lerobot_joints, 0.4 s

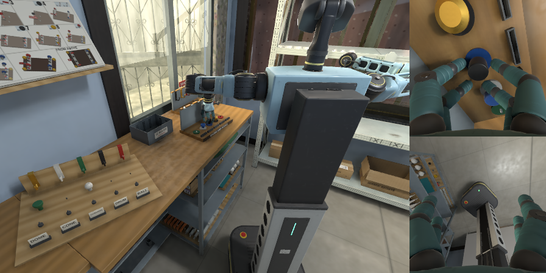R joints 121 84 -110 132 -80 96 1, 348 -301 271, 0 0 -100, -68 -73 0, 112, tips 19 -66 131, 19 66 131, -19 66 131, -19 -66 131. L joints 76 56 -98 73 -92 69 -131, 522 383 60, 0 0 -100, -86 -51 0, 34, tips 18 26 131, 19 -24 131, -19 -16 129, -19 15 129. Torso joints 827. Base. Camera -707 369 676, 85 2 -52, 3 -100 0
{"right_j1.pos": 121.3, "right_j2.pos": 84.3, "right_j3.pos": -110.2, "right_j4.pos": 132.2, "right_j5.pos": -80.3, "right_j6.pos": 96.0, "right_j7.pos": 1.1, "right_grip.pos": 100, "right_thumb_x.pos": 18.6, "right_thumb_y.pos": -65.9, "right_thumb_z.pos": 131.1, "right_index_x.pos": 18.6, "right_index_y.pos": 65.8, "right_index_z.pos": 131.2, "right_middle_x.pos": -18.6, "right_middle_y.pos": 65.7, "right_middle_z.pos": 131.2, "right_ring_x.pos": -18.6, "right_ring_y.pos": -65.8, "right_ring_z.pos": 131.2, "left_j1.pos": 76.1, "left_j2.pos": 55.8, "left_j3.pos": -97.7, "left_j4.pos": 73.5, "left_j5.pos": -92.4, "left_j6.pos": 69.5, "left_j7.pos": -131.0, "left_grip.pos": 30, "left_thumb_x.pos": 18.3, "left_thumb_y.pos": 25.5, "left_thumb_z.pos": 131.1, "left_index_x.pos": 18.6, "left_index_y.pos": -24.3, "left_index_z.pos": 131.3, "left_middle_x.pos": -18.6, "left_middle_y.pos": -15.7, "left_middle_z.pos": 129.0, "left_ring_x.pos": -18.6, "left_ring_y.pos": 15.3, "left_ring_z.pos": 128.8, "t1.pos": 827.2, "forward.pos": 0.0, "left.pos": 0.0, "turn_left.pos": 0.0}

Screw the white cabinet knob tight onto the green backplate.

{"right_j1.pos": 121.1, "right_j2.pos": 84.3, "right_j3.pos": -110.4, "right_j4.pos": 132.2, "right_j5.pos": -80.6, "right_j6.pos": 95.7, "right_j7.pos": 1.0, "right_grip.pos": 100, "right_thumb_x.pos": 18.6, "right_thumb_y.pos": -65.8, "right_thumb_z.pos": 131.2, "right_index_x.pos": 18.6, "right_index_y.pos": 65.7, "right_index_z.pos": 131.2, "right_middle_x.pos": -18.6, "right_middle_y.pos": 65.7, "right_middle_z.pos": 131.2, "right_ring_x.pos": -18.6, "right_ring_y.pos": -65.7, "right_ring_z.pos": 131.2, "left_j1.pos": 75.1, "left_j2.pos": 56.7, "left_j3.pos": -96.8, "left_j4.pos": 77.0, "left_j5.pos": -94.1, "left_j6.pos": 69.3, "left_j7.pos": -68.3, "left_grip.pos": 29, "left_thumb_x.pos": 18.3, "left_thumb_y.pos": 24.5, "left_thumb_z.pos": 131.1, "left_index_x.pos": 18.6, "left_index_y.pos": -24.5, "left_index_z.pos": 131.2, "left_middle_x.pos": -18.6, "left_middle_y.pos": -23.9, "left_middle_z.pos": 131.0, "left_ring_x.pos": -18.6, "left_ring_y.pos": 24.1, "left_ring_z.pos": 131.2, "t1.pos": 828.9, "forward.pos": -0.1, "left.pos": 0.1, "turn_left.pos": 0.0}
